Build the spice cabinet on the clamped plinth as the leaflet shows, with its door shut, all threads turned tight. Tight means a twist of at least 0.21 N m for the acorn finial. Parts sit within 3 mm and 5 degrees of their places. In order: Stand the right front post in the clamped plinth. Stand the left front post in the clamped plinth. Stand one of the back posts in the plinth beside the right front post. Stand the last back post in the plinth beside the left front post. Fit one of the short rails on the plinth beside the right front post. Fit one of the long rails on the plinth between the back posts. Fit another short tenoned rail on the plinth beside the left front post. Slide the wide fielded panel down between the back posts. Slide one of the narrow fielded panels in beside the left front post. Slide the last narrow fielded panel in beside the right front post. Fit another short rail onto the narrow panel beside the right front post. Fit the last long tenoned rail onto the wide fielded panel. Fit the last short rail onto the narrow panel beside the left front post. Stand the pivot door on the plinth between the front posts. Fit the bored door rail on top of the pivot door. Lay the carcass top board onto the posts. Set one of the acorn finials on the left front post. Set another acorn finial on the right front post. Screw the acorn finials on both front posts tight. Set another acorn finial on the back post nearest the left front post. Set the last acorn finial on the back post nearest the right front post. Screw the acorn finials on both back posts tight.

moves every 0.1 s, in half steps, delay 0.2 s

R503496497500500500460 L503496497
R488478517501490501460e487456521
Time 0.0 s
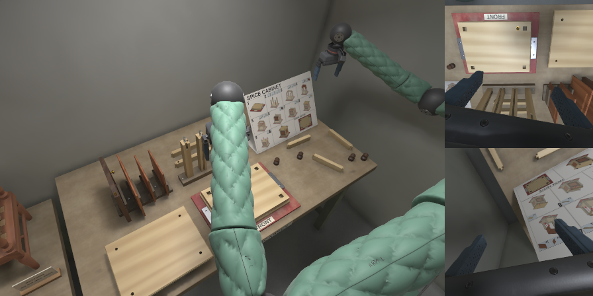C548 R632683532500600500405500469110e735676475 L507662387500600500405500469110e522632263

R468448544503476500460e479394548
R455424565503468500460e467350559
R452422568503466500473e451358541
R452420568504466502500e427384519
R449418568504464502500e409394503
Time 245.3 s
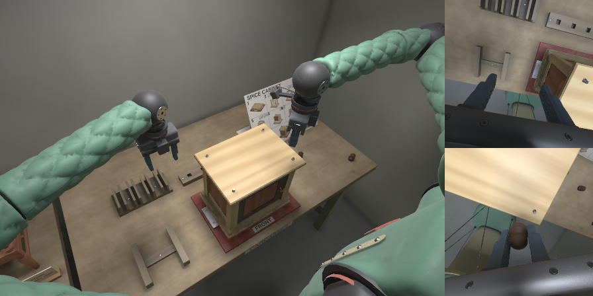C548 R553650385502600500533500594027e661598449 L459663377500600499585500553070e401598265

R410538447499464502500
R413540446499464502500
R415540448501464503500
R415542448501466503500
R430552457499472502500e402534487 Le501502510
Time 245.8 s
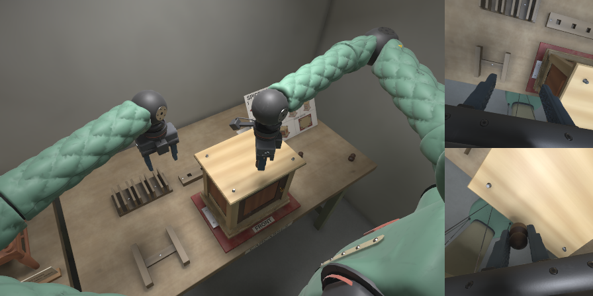C548 R528661371502600500499500600027e625605450 L458663377500600499585500553070e401598265

R451556470500480500500e430536488
R477536484501488503500e465530492
R494512494501496503500
hold
hold
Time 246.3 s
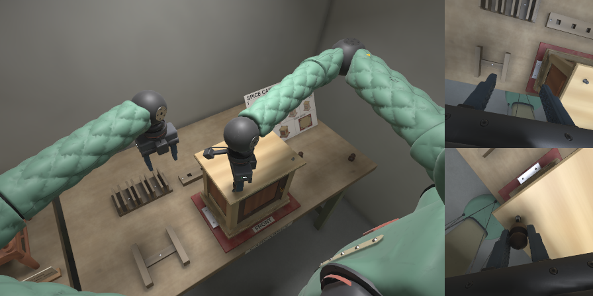C548 R516672364501600500483500599027e609611448 L458663377501600499585500553070e401598265

hold
hold
R503498499
hold
hold
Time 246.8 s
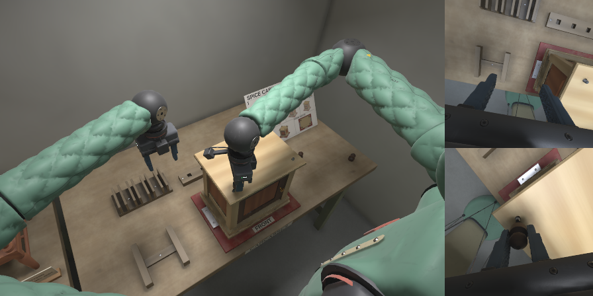C548 R516672364501600500483500599027e609611448 L458663377501600500585500553070e401598265

hold
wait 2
R504498498
R506498499
hold
hold
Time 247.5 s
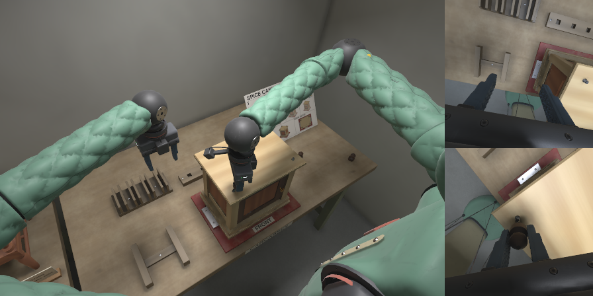C548 R517672364501600500483500599027e609611448 L458663377500600500585500553070e401598265

hold
R492508498
R482518496
R486516496
R497510498
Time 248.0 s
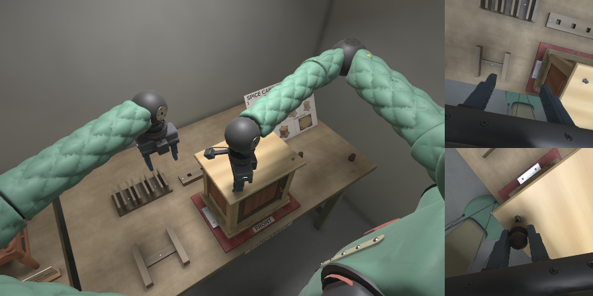C548 R515674364501600500483500599027e607612447 L459663377500600500585500553070e401598265

R503506499500500500500
R504504500
R504506500
R503506499
hold
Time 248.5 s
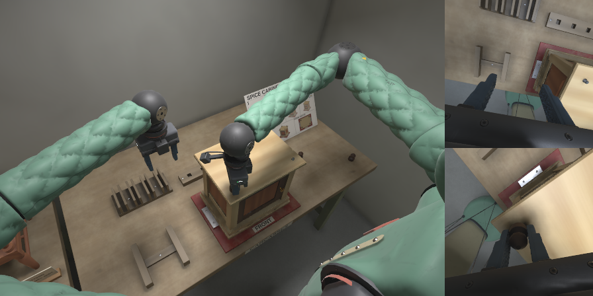C548 R514677364501600500483500599027e606614447 L459663377500600499585500553070e401598265

hold
hold
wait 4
R504500498500544500500
R502500497500586500500
R501500498500604500500e502510501
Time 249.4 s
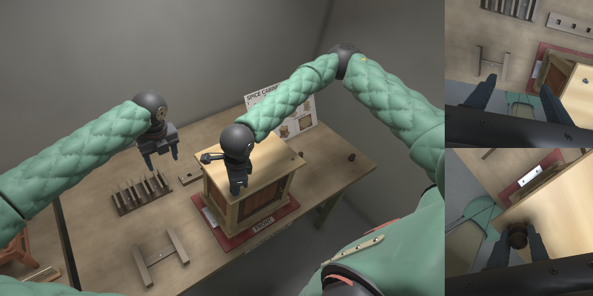C548 R514678364501600500487500599027e606615447 L458663377500600499585500553070e401598265

R501500498500604500500
R501500498500606500500
R501500498500606500500
R503500499500606500500
R503500499500606500500
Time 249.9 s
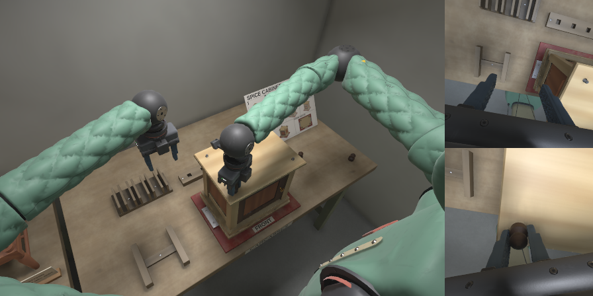C548 R514678363501600499565500576027e607616447 L458662377500600500585500553070e401599265

R503500499500606500500
R503500499500608500500
R503500499500604500500
R503500499500606500500e503510499
R503500499500604500500
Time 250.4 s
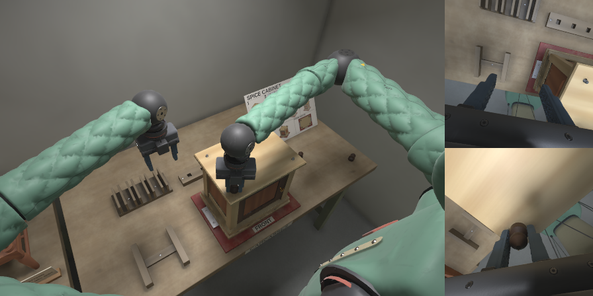C548 R514678363500600498598500479027e608621447 L458663377500600500585500553070e401599265

R502500501500606500500
R502500501500606500500
R503500499500604500500
R503500499500604500500
R504500500500598500500e499516497
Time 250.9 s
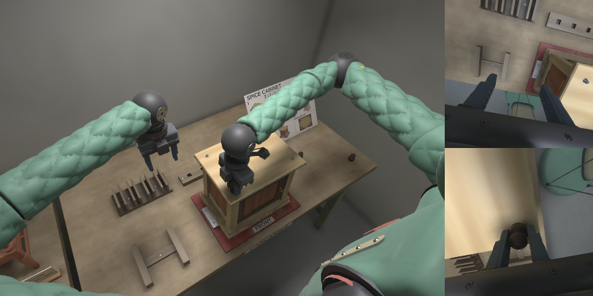C548 R513678364499600499537500407027e608624447 L458663377500600500585500553070e401598265

R504500500500560500500
R503500499500522500500
hold
hold
R503498499500500500500
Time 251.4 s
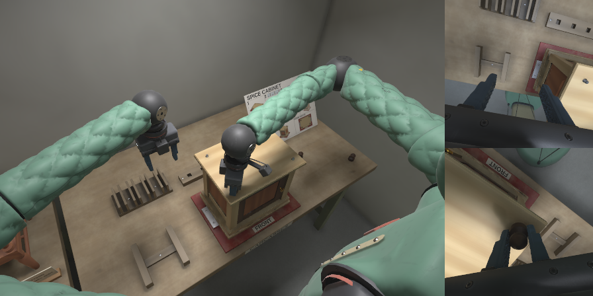C548 R513678364499600500482500402027e608625447 L459663377500600500585500553070e401598265

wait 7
R503498499500500500517
hold
hold
hold
hold
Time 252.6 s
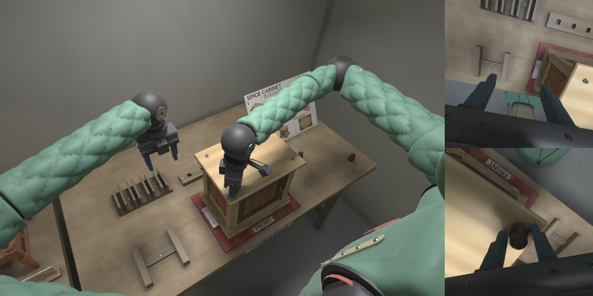C548 R513678364499600500482500402044e608625447 L458663377500600499585500553070e401598265

R504468498
R504424498500500500512
R517404506500498500500
R540412520500496500500
R564436537500494500500
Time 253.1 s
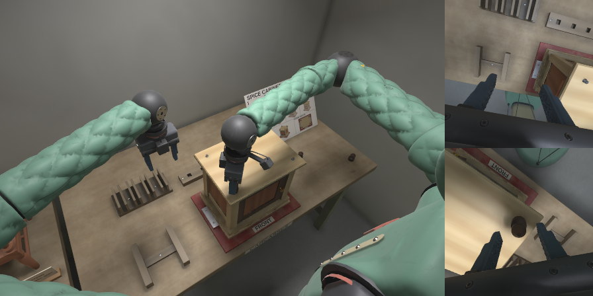C548 R514666364499600500482500402056e608619447 L458663377500600500585500553070e401598265

R583472551500494500500
R595494559500494500500e627500515
R600500559500494500500
R596498557500494500500
R593498555499494497500
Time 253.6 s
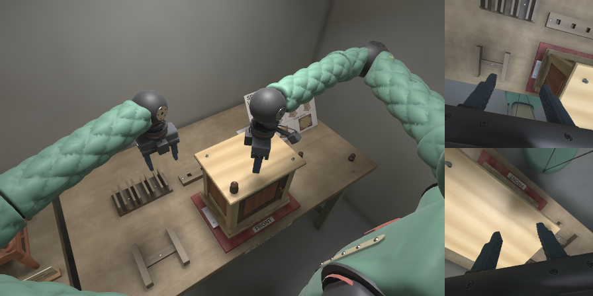C548 R535658378498600500488500401056e637614451 L459662378500600500585500553070e401597265

R594496558501494498500
R596498557501494498500
R596498557500496500500
R596498557500496500500e636498462
R595498559501494498500
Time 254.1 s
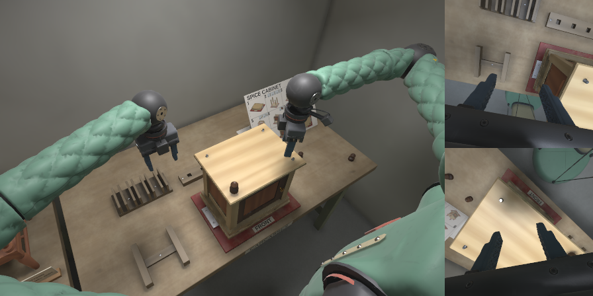C548 R560658393499600500493500400056e674615446 L458663377500600500585500553070e401598265

R594498558501494498500
R593500555500494500500
R595504556500494500500
R593512555501494498500
R590520556501494498500
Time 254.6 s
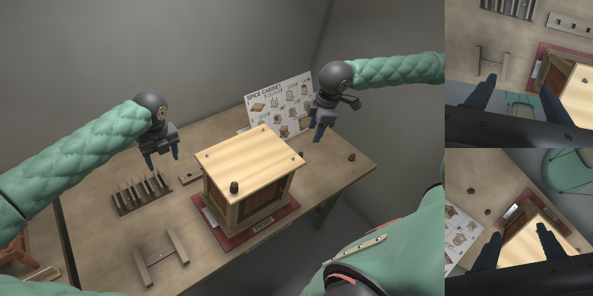C548 R583658407499600500498500400056e703614435 L459663377500600500585500553070e401598265

R587528554501494498500
R585534552500494500500
R583544549500494500500
R579552547501494498500
R576560544501494498500
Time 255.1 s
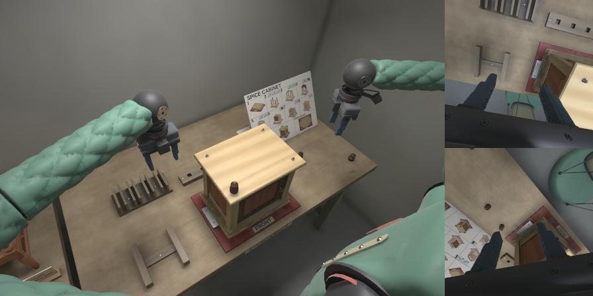C548 R607666423499600499504499400056e732615414 L459663377500600499585500553070e401598265

R568566542503494499500
R566570541503494499500
R566574541500494500500
R566572538500494500500
R566572538501494498500
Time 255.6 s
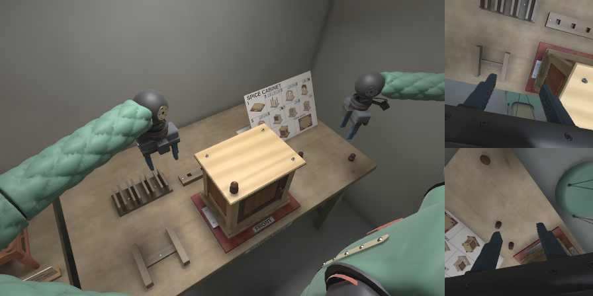C548 R627684435500600500510500400056e746614398 L459663378500600499585500553070e401598265

R566574538503494499500
R566574538502494501500
R567574539500494500500
R566572541501494498500
R565572540501496498500
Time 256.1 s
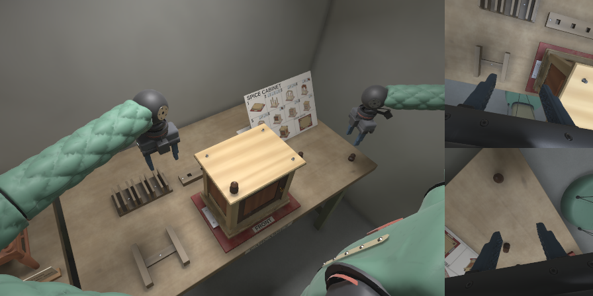C548 R647707447499600499516499401056e752612389 L459663377500600499585500553070e401598265

R565572540503496499500
R558574536502494501500
R549576528
R532556517501498498500
R513522506
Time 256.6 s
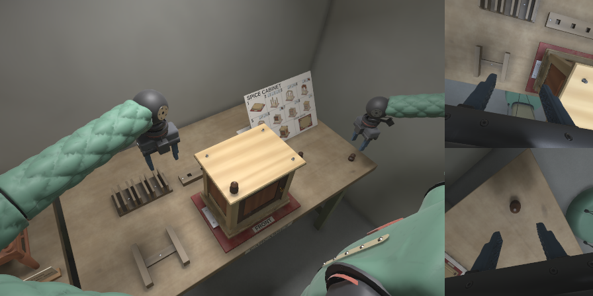C548 R662726457500600499520499402056e753612389 L459663378500600499585500553070e401598265

hold
hold
hold
hold
hold
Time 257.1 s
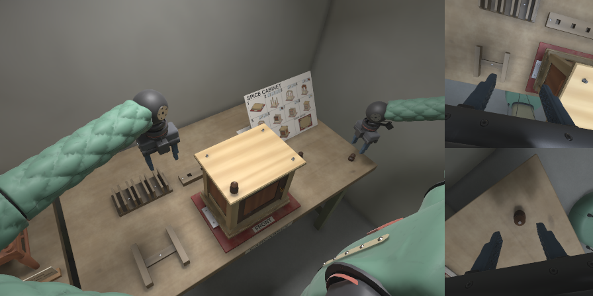C548 R665732458500600500521500402056e752614391 L459663377500600499585500553070e401598265

hold
hold
R498496496
hold
R498496496
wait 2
